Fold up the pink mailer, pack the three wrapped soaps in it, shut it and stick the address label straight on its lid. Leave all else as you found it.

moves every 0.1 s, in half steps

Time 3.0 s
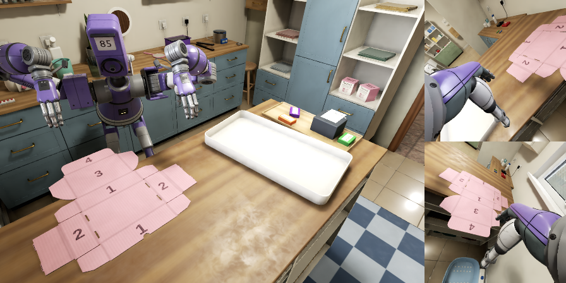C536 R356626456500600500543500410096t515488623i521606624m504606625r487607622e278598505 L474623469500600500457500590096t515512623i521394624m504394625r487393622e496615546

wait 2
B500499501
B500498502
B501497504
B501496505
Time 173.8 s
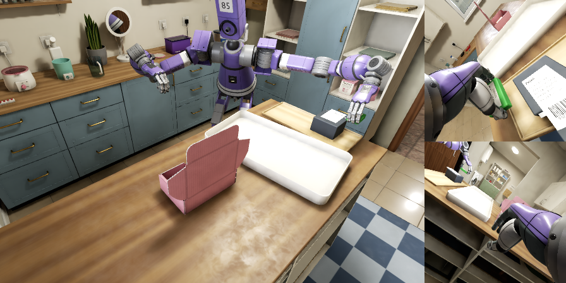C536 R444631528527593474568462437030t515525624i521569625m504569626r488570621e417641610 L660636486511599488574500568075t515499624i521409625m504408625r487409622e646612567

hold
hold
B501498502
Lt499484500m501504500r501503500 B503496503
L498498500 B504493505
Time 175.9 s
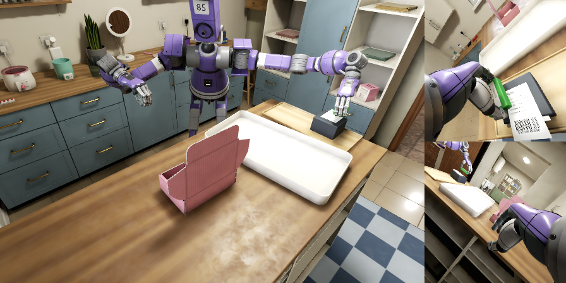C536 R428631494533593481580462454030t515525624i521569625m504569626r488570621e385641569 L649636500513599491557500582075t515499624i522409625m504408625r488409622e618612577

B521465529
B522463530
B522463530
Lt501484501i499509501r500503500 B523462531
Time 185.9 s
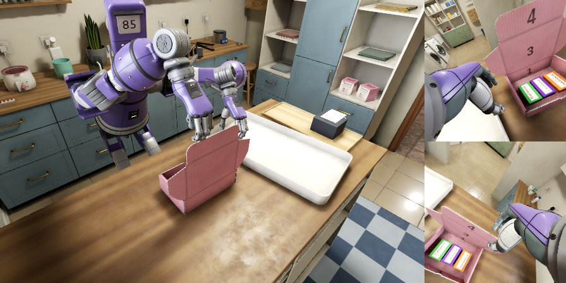C536 R493594389490599512564516425030t515525624i521569625m504570626r488570621e420582421 L520634445480596482435501576053t515486624i521419625m504417625r488417621e531615539

R535508489498500500500 L530494524494500509500t500502500i500499500m500501500
R511504494
hold
hold
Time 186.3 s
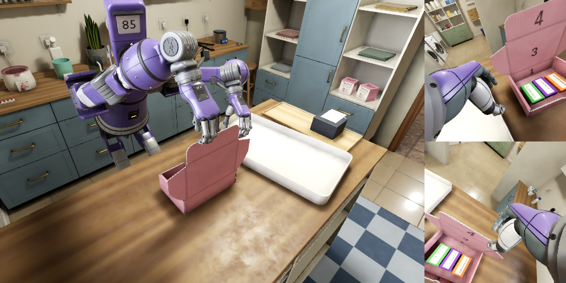C536 R496595387490599511564515424030t515525624i521569625m504570626r488570621e426580427 L522633446477595481435500576054t515487624i521418625m504418625r488417621e530615544

hold
hold
hold
R502500500
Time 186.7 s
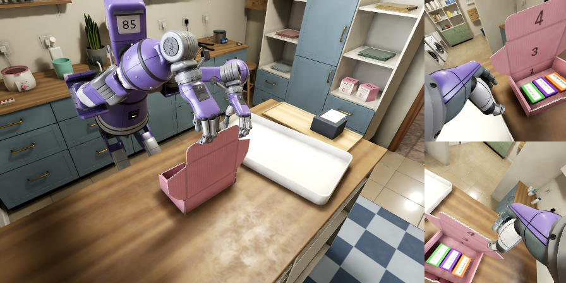C536 R496595388490599511564515424030t515525624i521569625m504570626r488570621e426580427 L522633446477595481435500576054t515488624i521418625m504418625r488417621e530615544

hold
hold
hold
R498502500
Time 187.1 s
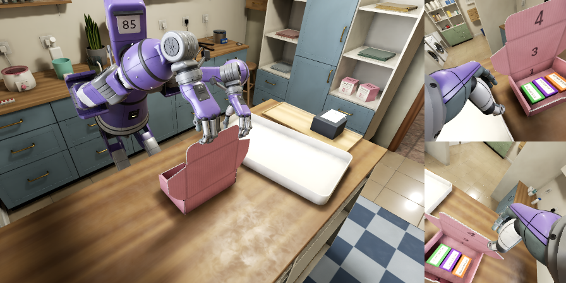C536 R496595388490599511564515424030t515525624i521569625m504570626r488570621e426580427 L522633446477595481435500576054t515488624i521418625m504418625r488417621e530615544

R498516502
R497530504t500503500i500497500m500496500r500498500
R498534502t500505500i500495500m500494500r500496500 L500500500
R497532504t500505500i500495500r500496500
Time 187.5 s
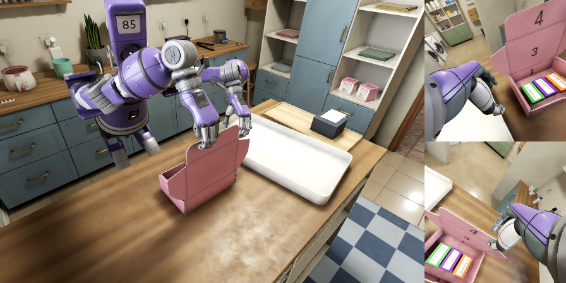C536 R496600388490599511564515424023t515528624i521566625m504565626r488567621e423585421 L522633446477595481435500576054t515488624i521418625m504418625r488417621e530615544

R497528504t500505500i500495500m500494500r500496500
R495526503t500504500i500495500m500494500r500496500
R498518502t500504500i500495500m500494500r500496500
R498506502498500498500t500504500i500495500m500494500r500496500
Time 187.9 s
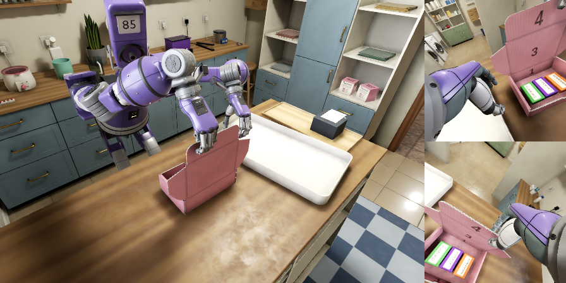C536 R495605389490599511564515424011t515533624i521560626m504558626r488563621e420589417 L522633447477595481435500576054t515488624i521418625m504418625r488417621e530615544

R494498507488502489500t500504500i500495500m500494500r500496500e467508473
R489498512477502481500t500505500i500495500m500494500r500496500
R485500515474500476500t500505500i500494500m500495499r500496500
R484500517472498476500t500505500i500494500r500496500
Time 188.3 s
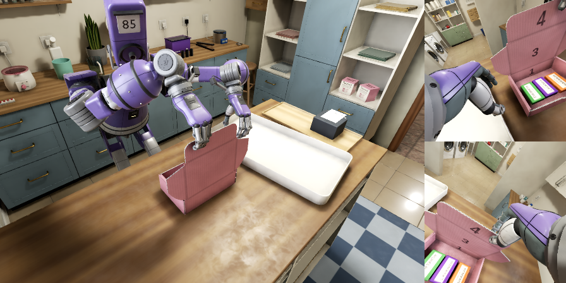C536 R493605391505600494564493423001t515537625i521554626m503553626r488558621e411593410 L522633447477595481435500576054t515488624i521418625m504418625r488417621e530615544

R486502518470498476500t500507497i500496498m501496498r500493500
R486506518472500476500t502522490i499488494m501491496r500490500
R486508518472500476500t505535480i498480489m501487493
R487510516472500476500t505539477i498478488m501486492r501493497
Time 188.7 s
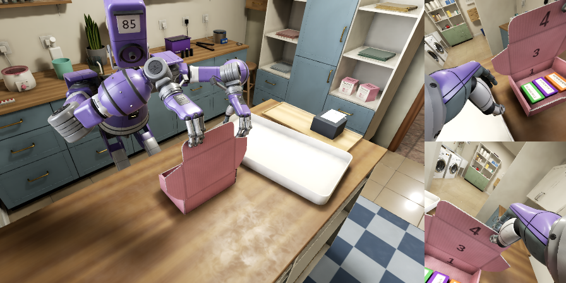C536 R491605394523593472560464428000t515540623i521552625m502552626r487553623e400599404 L522633447477595481435500576054t515488624i521418625m504418625r488417621e530615544

R489512516472500476500m502486492r501491495e464522485
R489516514472500476500r502490495 Le500494502
R491520513472500476500t506537479i498478488m501485492r502491496
R492522511472500476500
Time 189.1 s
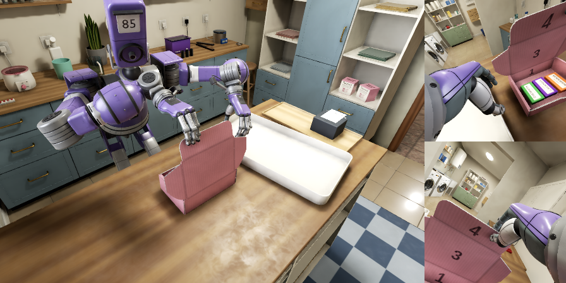C536 R489606396540579453551439440000t515541623i521552625m505552626r488554623e393604401 L522633447477595481435500576054t515488624i521418625m504418625r488417621e530614545

R494526511474502478500
R494530509472502478500
R496534507472502476500t505535479r501489495
R499538504474500476500t505536478m498485491r500491496
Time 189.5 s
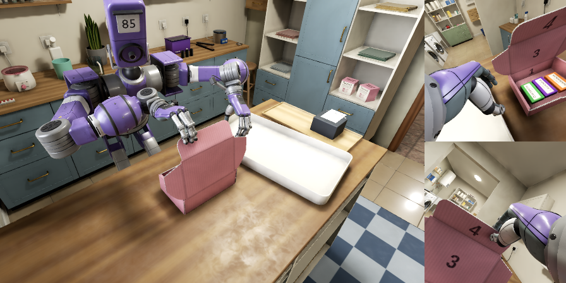C536 R487608399552558438537419455000t516542623i521553625m507553626r488554623e389612400 L522633447477595481435500576054t515488624i521418625m504418625r488417621e530614545

R502540502474500478500e494544499
R502540500474502478500e496540499
R502538500474502476500
R502536500472502476500
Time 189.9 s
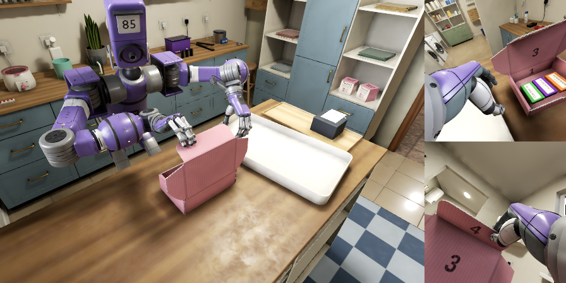C536 R486612399561534428522406474000t516542623i521553625m507553626r486554623e388620399 L522633447477595481435500576054t515488624i521418625m504418625r488417621e530614544

R502536498472502476500
R504534499472500476500e505536505
R505532497472500478500
R505530497474502478500
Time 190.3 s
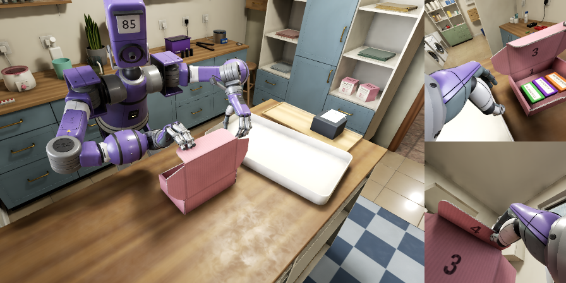C536 R486616400564506424504400496000t516542623i521553625m507553626r486554623e388628400 L522633447477595481435500576054t515488624i521418625m504418625r488417621e530614544

R505524497484502487500
hold
hold
R505506497502500500500
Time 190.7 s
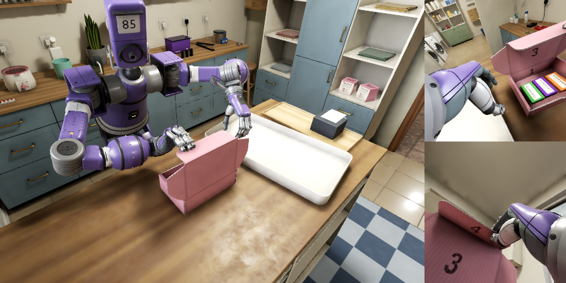C536 R486617400564499423500400501000t516542623i521553625m507553626r486553623e389631401 L522633447477595481435500576054t515488624i521418625m504418625r488417621e530614544

hold
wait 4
L502502498
Rt506537477m498486492
hold
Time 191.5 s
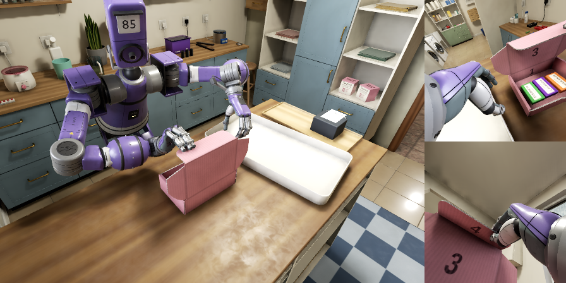C536 R486617400565499424499400501000t516542623i521553625m507553626r486553623e389631401 L522633446477595481435500576054t515488624i521418625m504418625r488417621e530614544

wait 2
R505504497504502503500t504529485i499483492m498488494r502494498
R507494495514502511500t501511496i499494497m499496498r501498499
R508482491525502519500t500499500i501500500m500501500r500501500
R508474489528500524500t501499500i503502500e495462493
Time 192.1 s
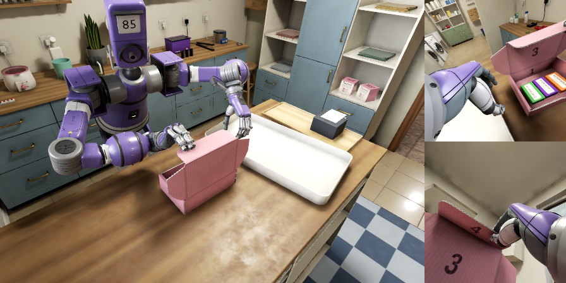C536 R487616399564510424506401492000t515540623i519554625m506554626r487554623e388629401 L522633446477595481435500576054t515488624i521418625m504418625r488417621e530614544

R508472491526500524500t501499500i501502500m501502500r500502500e499456494
R508474491526500522500t500498500i501502500m501502500r500502500e503460496
R506478499524498521500t500494500i501505500m501506499r500507499e504464499
R495488536518492524500t500488501i501512500m499510500r500513499e500468498 L508502500493500507500
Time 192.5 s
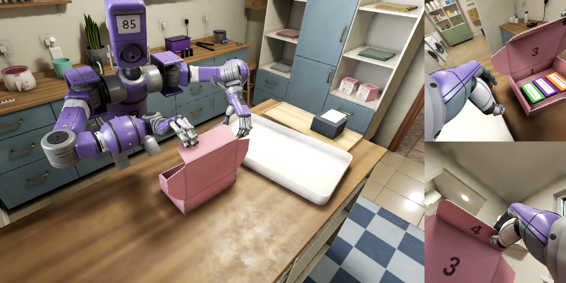C536 R488611398560535428523406473005t515537623i521557625m508558626r487558623e388620399 L522633446477595481435500576054t515488624i521418625m504418625r488417621e530614544

R481500572513484525500t500484500i500519499m499512499r501516499e496474497 L516504499487500516500
R479506582511478527500t500486500i500521498m497511499r501513499e494476499 L520506500484500519500
R483510574511478529500t500491500i500511499m498509499e493476496 L521506498484500519500
R488518549511480527500i500501501m497506500e486476497 L519506498484500517500
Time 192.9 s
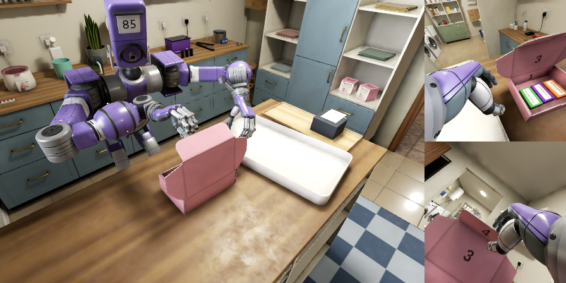C536 R484613414561553441545416470039t515521624i521579624m505572625r488574621e387615399 L525634446465589471435500576054t515488624i521418625m504418625r488417621e529617550

R494524529511478527500t500505500i500498501m499497500r500497500e476482497 L519508498484500519500
R500526512511478527500t500506500i500493501r500496500 L519506498484500519500
R501528506513478527500i500489500r500496500 L521508496484500519500
R502530500513478527500t500503500m500495500r500496500 L519508496484500517500
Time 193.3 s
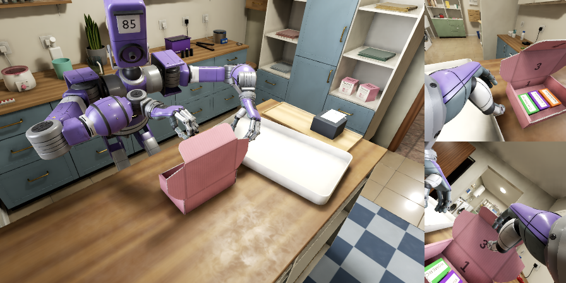C536 R484619419557570456565429473030t515525624i521572625m504569625r488571621e382611399 L529635445453579461436500577054t515488624i521418625m504418625r488417621e528619554

R505532497511478527500t500503500i500495500r500496500 L520508494484500517500
R505532497511478527500t500502500m500499500r500496500 L525508489484500519500
R505530497511480527500t501515496i499492498m500496499 L530510482486500518500
R505532495511478527500t500499500i499500500m500499500 L535510468487500514500
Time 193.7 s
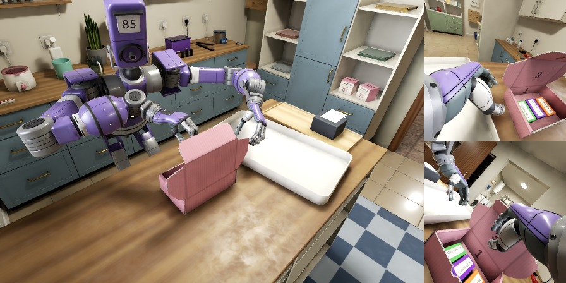C536 R484626419547583471582446479021t516530623i521565625m504566625r488567621e377609399 L534636442443567453436500577054t515488624i521418625m504418625r488417621e528622555

R505534495513478527500t501512497i500493498m500495499 L540510455490500510500
R505534495513478527500t499494502i500503501m500501500e498478502 L541512447494500509500
R507534495511478527500 L540512445494500507500
R510536492511478527500m500502501 L542510445495498505500
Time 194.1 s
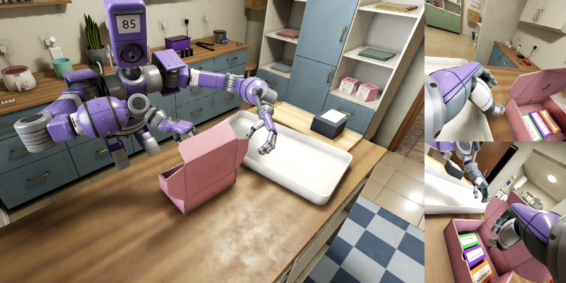C536 R485634419533593485593466490017t515532624i521564625m504565625r488566621e377605399 L543638431438560449436500577054t515488624i521418625m504418625r488417621e529627542

R511540488511480525500 L542510445495498505500e501508433
R516548481511480525500 L536510444495500505500
R521558476511478525500t500499500 L526512442495500505500
R519574475508482520500 L499512445
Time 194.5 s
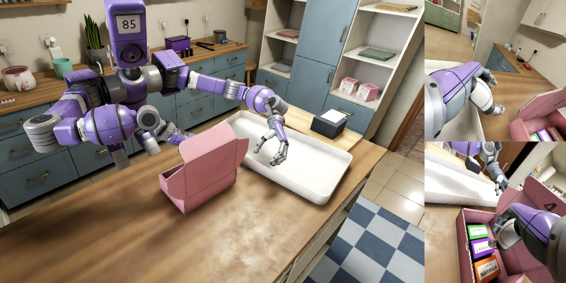C536 R488645415516599497599485503021t515529624i521565625m504565625r488566621e384607399 L550641418436555447437500577054t515488624i521418625m504418625r488417621e529629526

R514584482505488515500 L475508452498498502500
R506558491 L475504471
hold
R500500500
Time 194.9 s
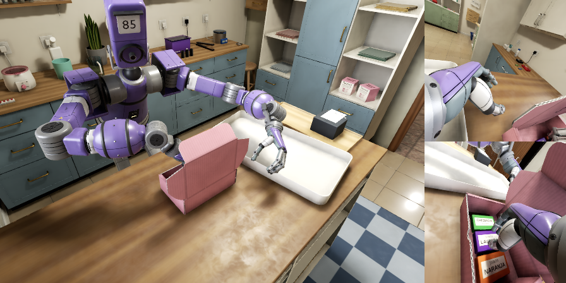C536 R489657413509600501599491509022t515528624i521565625m504565625r488566621e388612399 L546642412435554446436500577054t515488624i521418625m504418625r488417621e528630522

R500500500500500500500
hold
hold
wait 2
R498500500
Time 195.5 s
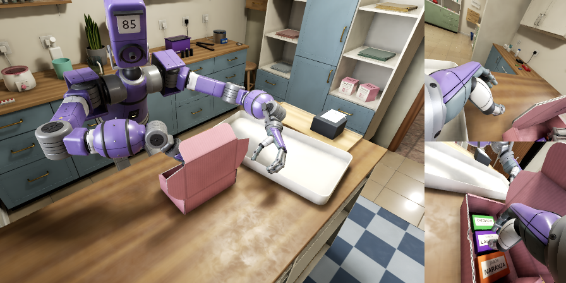C536 R489657413509600501599491509022t515528624i521565625m504565625r488566621e388612399 L546642412436554446436500577054t515488624i521418625m504418625r488417621e528630522

L500500502
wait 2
L500500500
hold
R500508498 L489500492
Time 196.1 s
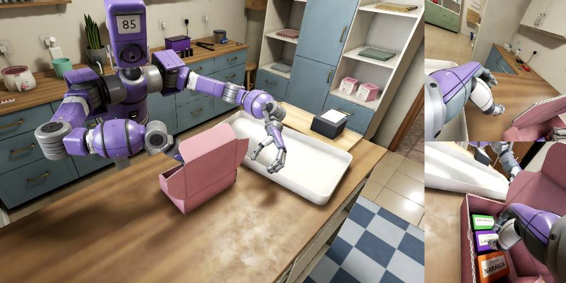C536 R489657413509600501599491509022t515528624i521565625m504565625r488566621e387612399 L546642412436554446436500577054t515488624i521418625m504418625r488417621e528630522

R500522498e500502500 L473500482
R500528498 L465502481
R500520500 L469502492
R500516502 L476502507
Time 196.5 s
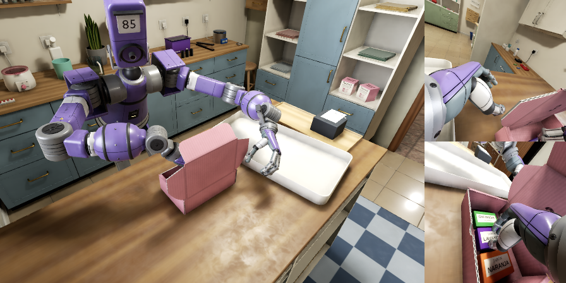C536 R489661412509600501599491509022t515528624i521565625m504565625r488566621e387613399 L540642409436554446436500577054t515488624i521418625m504418625r488417621e528630522

R500518500 L483500523
R500520500 L482502531
L475502532t500501500e507490546
L466502526t500502500e506488540
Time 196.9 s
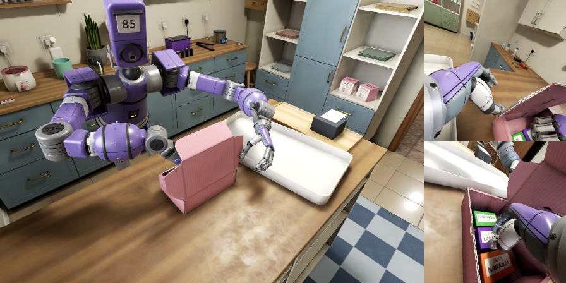C536 R489661412509600500599491509021t515529624i521565625m504565625r488566621e387614399 L535642415436555446436500577052t515485624i521418625m504418625r488417621e529630530

R500520500t501499501 L460500516t500504500e502496531
L454502503t501506501
L451500490t502508501
Rt501499501 L451500478t504510501
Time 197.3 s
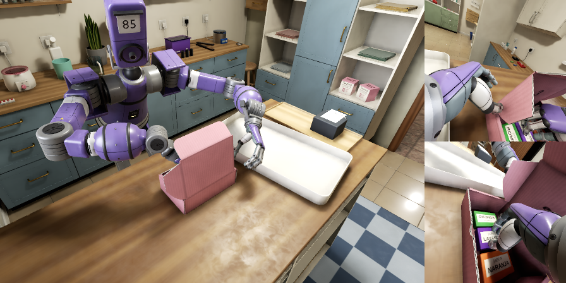C536 R489661412509600500599491509022t515528624i521565625m504565625r488566621e388614399 L527642417436555446436500577050t512483624i521418625m504418625r488417621e529629535

L460500465t504510501
Rt501499502 L470502455t504507500
L484502450t504503500
Rt501498501 L497502453t504500500
